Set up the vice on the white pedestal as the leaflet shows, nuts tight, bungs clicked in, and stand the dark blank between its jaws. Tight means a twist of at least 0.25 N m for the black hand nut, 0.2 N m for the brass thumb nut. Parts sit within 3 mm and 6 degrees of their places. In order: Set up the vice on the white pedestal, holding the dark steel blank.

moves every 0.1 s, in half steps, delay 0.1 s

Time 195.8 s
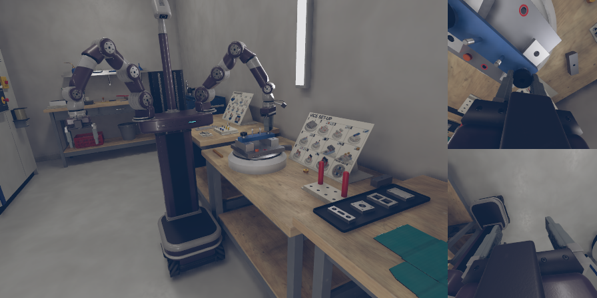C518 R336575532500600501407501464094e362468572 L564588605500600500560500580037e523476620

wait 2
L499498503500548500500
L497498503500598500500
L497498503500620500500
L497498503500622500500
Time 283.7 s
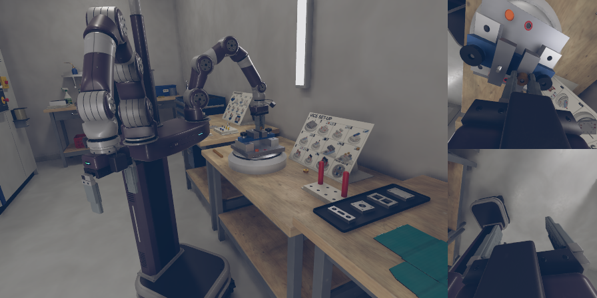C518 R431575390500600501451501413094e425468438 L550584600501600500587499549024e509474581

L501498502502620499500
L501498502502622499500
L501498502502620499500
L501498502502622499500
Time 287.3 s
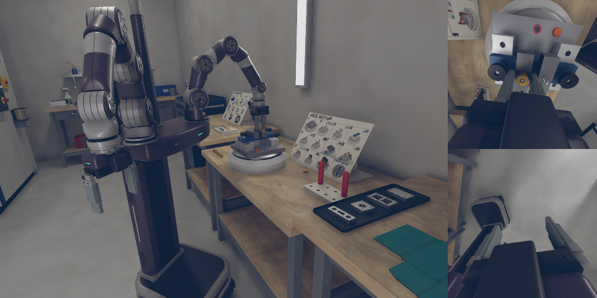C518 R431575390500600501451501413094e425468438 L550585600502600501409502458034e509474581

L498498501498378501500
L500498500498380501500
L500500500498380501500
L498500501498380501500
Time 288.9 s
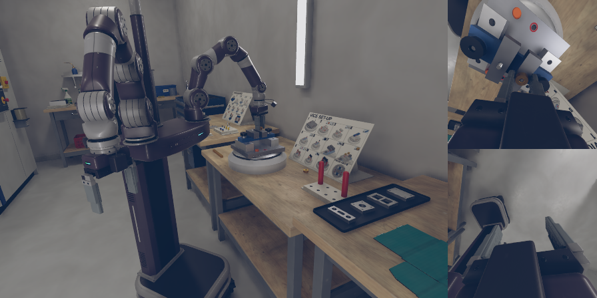C518 R431575390500600501451501413094e425468438 L550585600501600500563499578034e509474581

L500498500500380500500
L500498500500386500466
L498498501500430500500
L498500501500474500500
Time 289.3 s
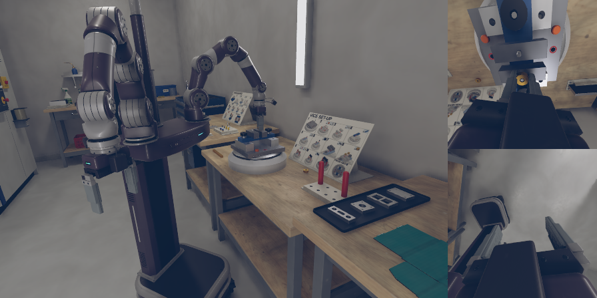C518 R431575390500600501451501413094e425468438 L550585600501600500484500599024e509474581

hold
L498500501500510500500
L498500501500552500500
L498500501502594499500
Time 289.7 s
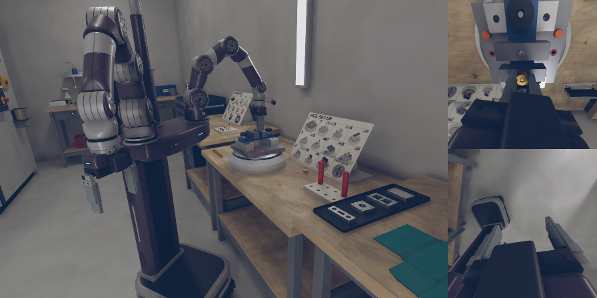C518 R431575390500600501451501413094e425468438 L550585600501600500487500599024e510474581

L498500501502616499500
L498500501502620499500
L498500501502620499500
L499500503502622499500
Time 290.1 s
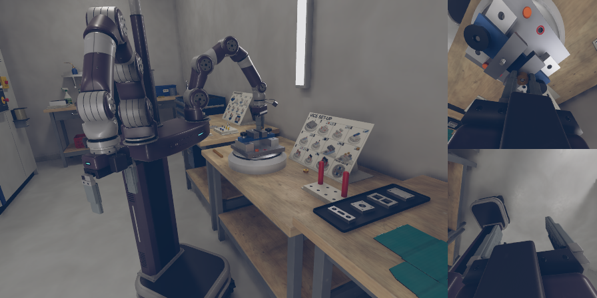C518 R431575390500600501451501413094e425468438 L550585600501600500566499575024e509474581

L499500503502622499500
L499500503502620499500
L499500503502620499500
L499500503502620499500
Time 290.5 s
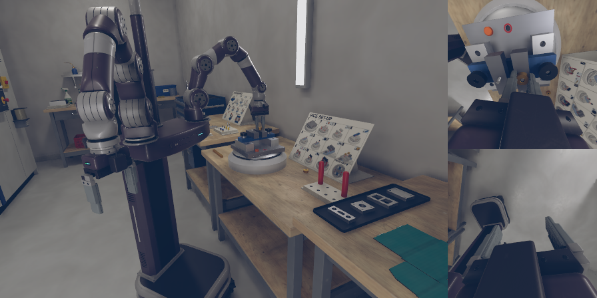C518 R431575390500600501451501413094e425468438 L550585600501600500600499495024e509474581

L501500502502620499500
L501500502502622499500
L502500504502622499500
L501500502502620499500
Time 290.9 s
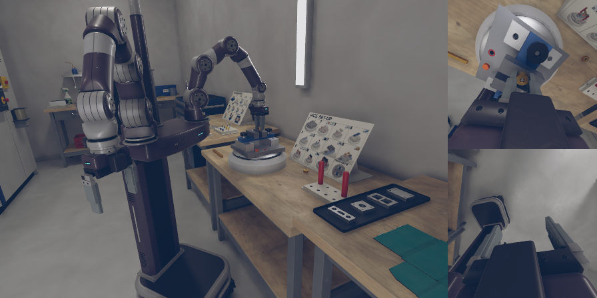C518 R430575390500600501451501413094e425468438 L550585600501600500558499419024e509474581

L503500501502620499500
L503500501502622499500
L503500501502622499500
L503500501501612497500
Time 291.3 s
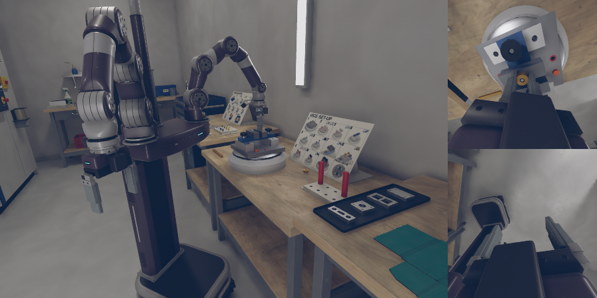C518 R430575390500600501451501413094e425468438 L550585600501600500473500404024e510474581

L503500501501570497500
hold
L502500499502504499500
hold
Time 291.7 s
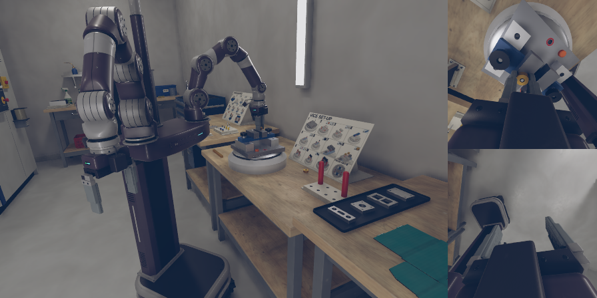C518 R430575390500600501451501413094e425468438 L550585600501600500435500424024e509475581

hold
L502500499499526498500
L502500499499552498500
L502500499501562497500
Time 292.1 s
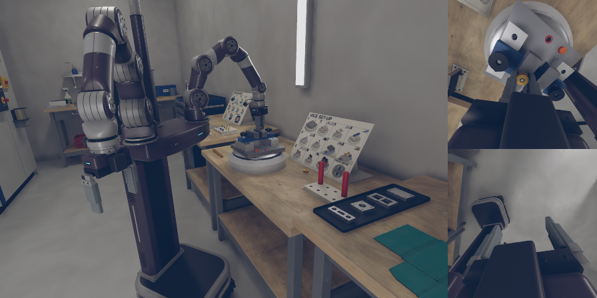C518 R430575390500600501451501413094e425468438 L550585600501600500426501433024e510474581

L502500499502564499500
L502500499502564499500
L502498499499562498500
L502498499499562498500
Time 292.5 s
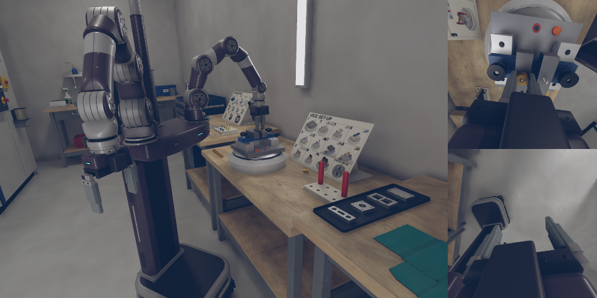C518 R431575390500600501451501413094e425468438 L550585600501600500403501475024e510475581

L501498497502562499500
L499498498502564499500
L499498498499564498500
L500498500499564498500
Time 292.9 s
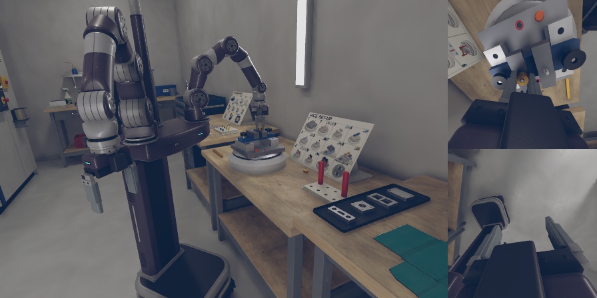C518 R431575390500600501451501413094e425468438 L550585600501600501402501521025e510474581

L500498500500558500500
L501498502500538500500
hold
hold
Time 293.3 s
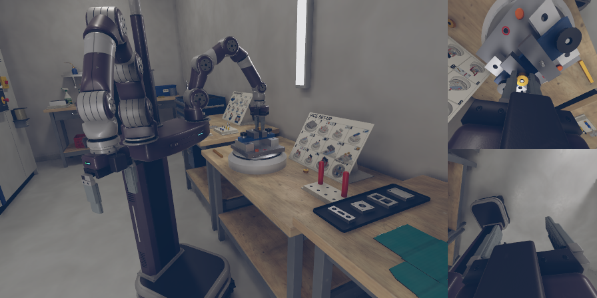C518 R431575390500600501451501413094e425468438 L550585600501600500414501552024e510475581

hold
L501498502502518499500
L501498502502530499500
L500498500499524498500
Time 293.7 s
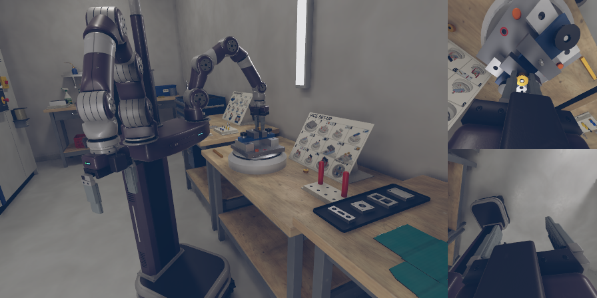C518 R431575390500600501451501413094e425468438 L550585600501600500419500558024e510475581

L500500500499510498500
hold
hold
L500500500500502500510
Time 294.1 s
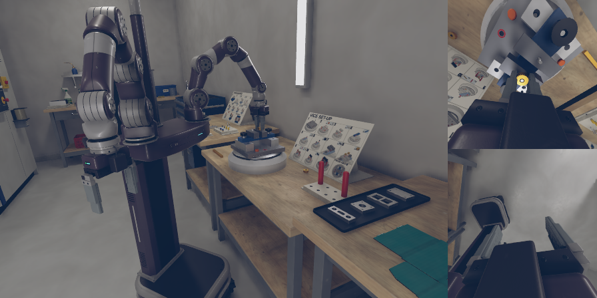C518 R431575390500600501451501413094e425468438 L550585600501600500423501564024e509474581

hold
hold
L498498501
hold
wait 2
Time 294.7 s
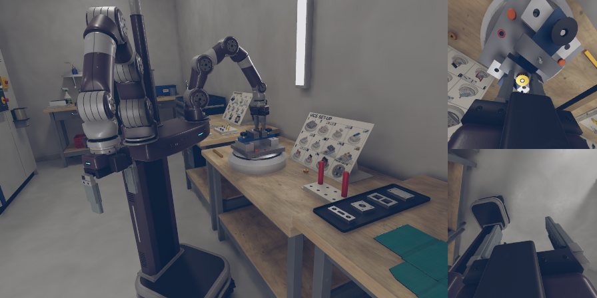C518 R431575390500600501451501413094e425468438 L550585600501600500423501564034e509474581

hold
hold
L499500503
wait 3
L499474498
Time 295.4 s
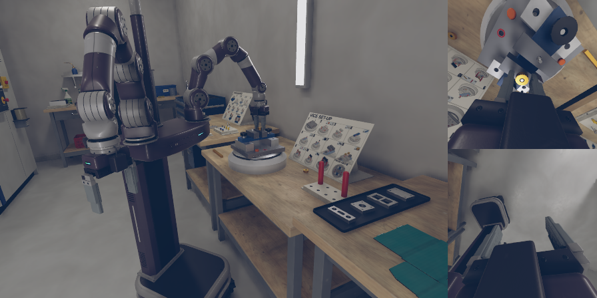C518 R431575390500600501451501413094e425468438 L550585600501600500423501564034e510475581

L501450497500496500500
L514448486500480500500
L528462473500462500506
L541484464500448500500
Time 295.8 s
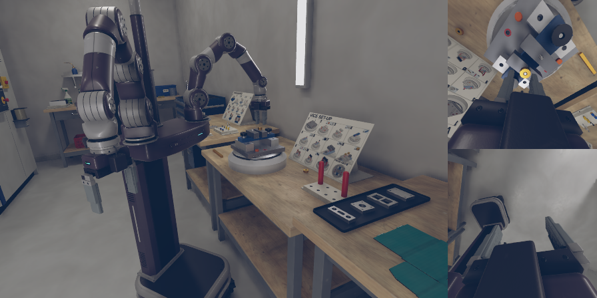C518 R430575390500600501451501413094e425468438 L552576598501600500417501556034e506471578

L550502458498438501500
L552516453498436501500
L552526453499434498500
L552536453499434498500
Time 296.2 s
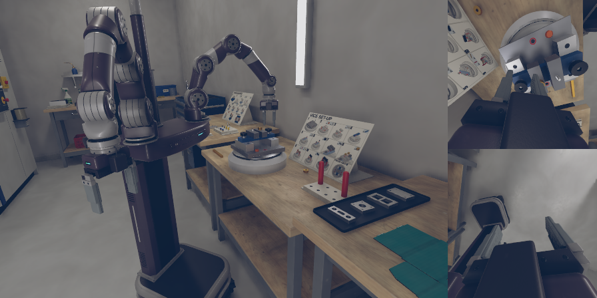C518 R431575390500600501451501413094e425468438 L563578589501600501401501514040e512473574

L552544453497434499500
L552554453499434498500
L552564453499434498500
L554572452499434498500
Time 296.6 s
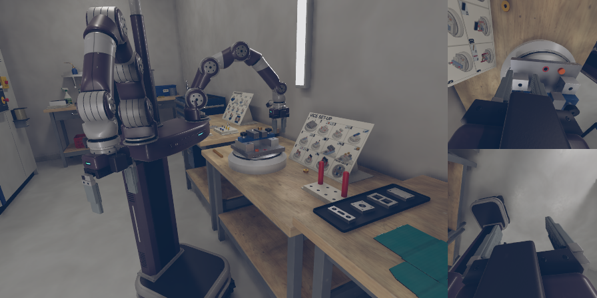C518 R431575390500600501451501413094e425468438 L574588578501600501406501465040e523482570

L554574452499434498500
L552572453499434498500
L550570453499434498500
L551568455499434498500
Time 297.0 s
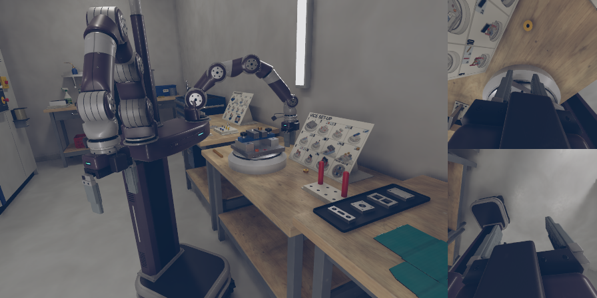C518 R431575390500600501451501413094e425468438 L586603568500600501434500425040e534497565

L551570455498434496500
L551572455498436496500
L549568456499438498500
L539556464499448498500
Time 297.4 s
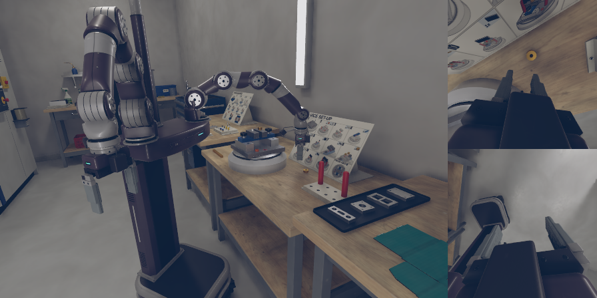C518 R431575390500600501451501413094e425468438 L597619558500600500476500403040e542515559

L528540473498464496500
L516520487498480496500
hold
hold
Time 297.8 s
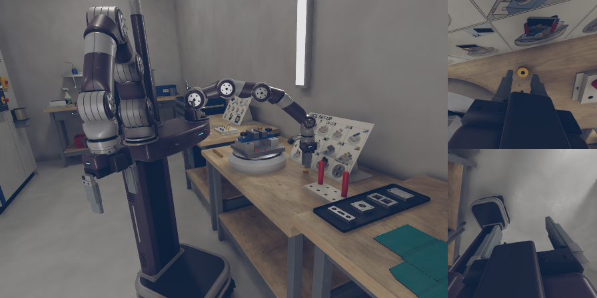C518 R431575390500600501451501413094e425468438 L602626553500600500500500400040e545529556

hold
L497514499
L497528499
L497532499502502499500
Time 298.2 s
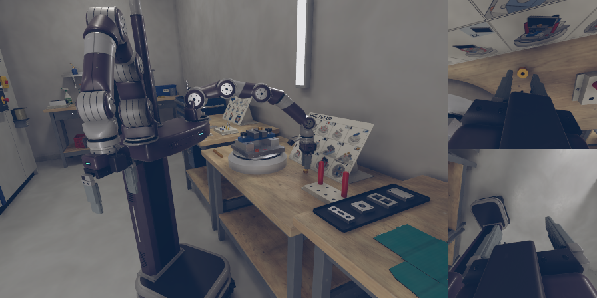C518 R431575390500600501451501413094e425468438 L602628552501600500500500400040e545530556

L500528500
L500520500
L498510501
hold
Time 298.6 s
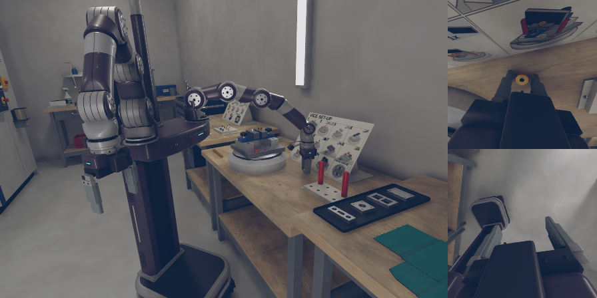C518 R431575390500600501451501413094e425468438 L602634552501600501499501400040e545536555

L499500503
hold
L498498501500500500460
hold
